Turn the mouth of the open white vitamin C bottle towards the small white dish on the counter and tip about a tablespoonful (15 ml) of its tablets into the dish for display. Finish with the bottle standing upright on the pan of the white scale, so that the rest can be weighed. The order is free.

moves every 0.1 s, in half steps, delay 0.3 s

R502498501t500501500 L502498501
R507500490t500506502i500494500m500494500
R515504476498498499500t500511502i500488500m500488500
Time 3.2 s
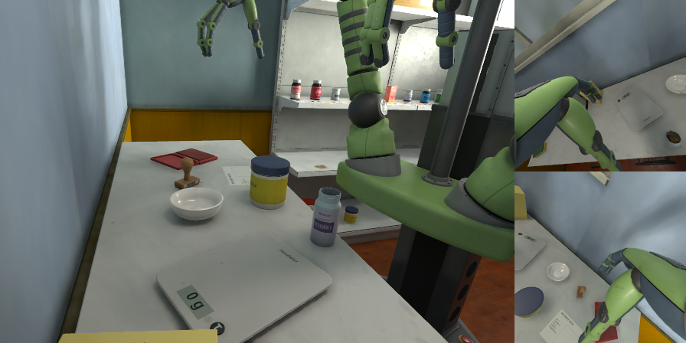C520 R489497440500600500415500447118t515472641i523610644m506610644e571440529 L545495342500600500585500553118t515527641i523390644m506390644e661440374

R527510453496492495500t500511504i500488500m500488500
R535518431493486490500t500511501i500489500m500488500
R542526414488478482500t500506503i500498500m500499500
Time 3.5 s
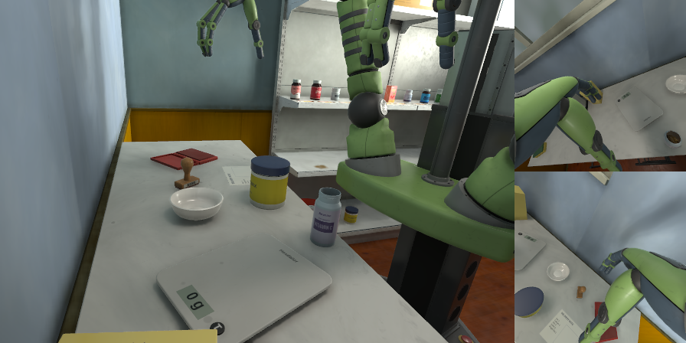C520 R489497439500600500415500447116t515476642i523607644m506607644e570440528 L545495342500600500585500553118t515527641i523390644m506390644e661440374

R547534401485472477500t500513501i499493501m500498500
R550544396483468473500t500497498i500497500m500497500
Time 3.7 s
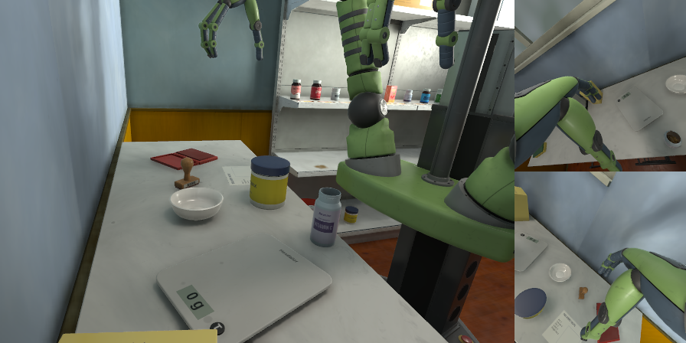C520 R491498436502600499416501445100t515483644i523598644m506598644e569440526 L545495342500600500585500553118t515527641i523390644m506390644e661440374

R552552394481466472500t500496499m500496500
R553558395479464470500t500497496
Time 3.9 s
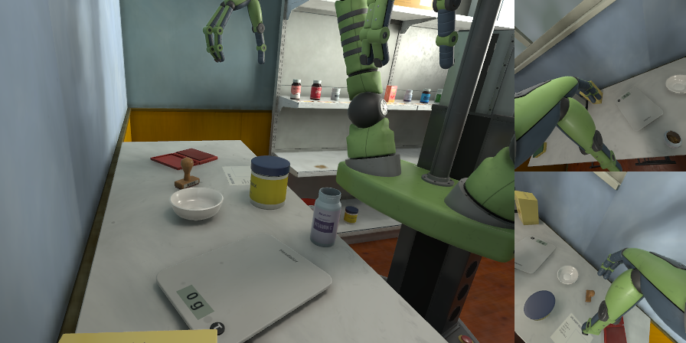C520 R494500429506600497420503441093t515488646i523595644m506596644e566440523 L545495341500600500585500553118t515527641i523390644m506390644e661440374

R551564399479464470500t500511502i500494500m500497500
R551568401479464470500t500503498i500501500m500499500
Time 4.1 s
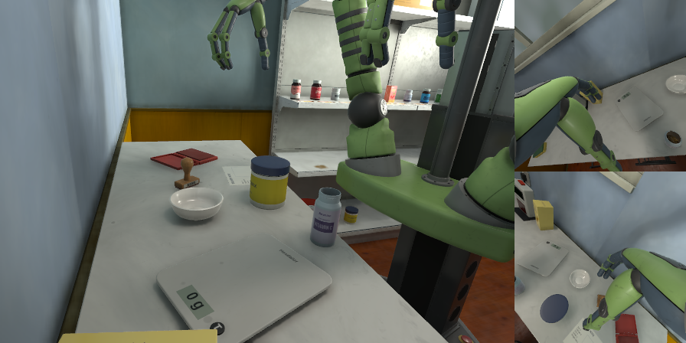C520 R499504420514599493426506433090t515488646i523591644m506594644e562441519 L545495341500600500585500553118t515527641i523390644m506390644e661440374

R548572406479464470500i500502500
R550574410481466469500m500501500
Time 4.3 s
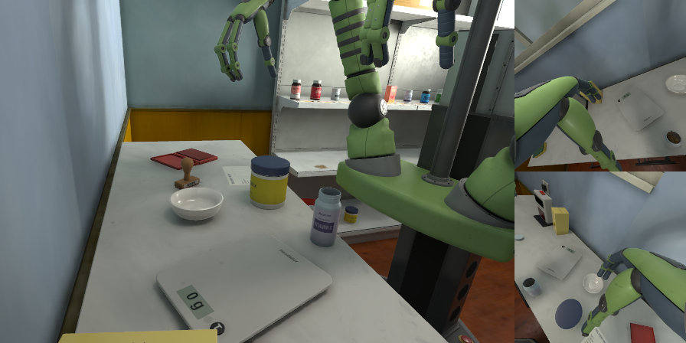C520 R503508412523597490433508426091t515487644i523592644m506593644e558442515 L545495341500600500585500553118t515527641i523390644m506390644e661440374

R548578416481466469500
R546578422481466469500
